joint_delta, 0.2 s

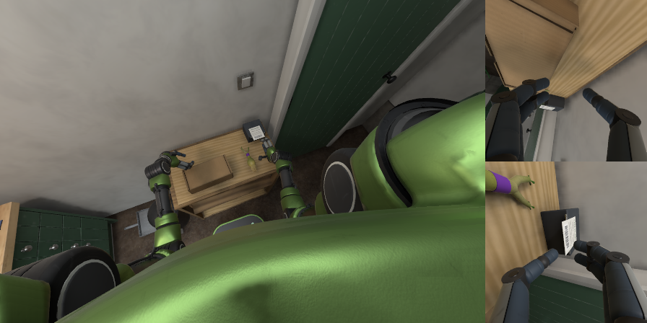R joints 19 -9 80 14 -45 -30, 536 -309 113, 93 4 -37, 37 1 93, 23, tips 0 -21 145, 12 20 146, -12 20 147. L joints 1 -4 92 14 -40 -152, 546 141 174, 21 -52 -83, 92 40 -2, 50, tips 0 34 145, 12 -33 147, -12 -33 147. Torso joints 845. Base. Camera 88 -19 1027, 38 -13 -92, -33 -95 0

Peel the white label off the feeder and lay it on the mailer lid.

R492520469498513507501t500500500i500500500m500501499 Lt500500500i500500500m500500500 B500500500
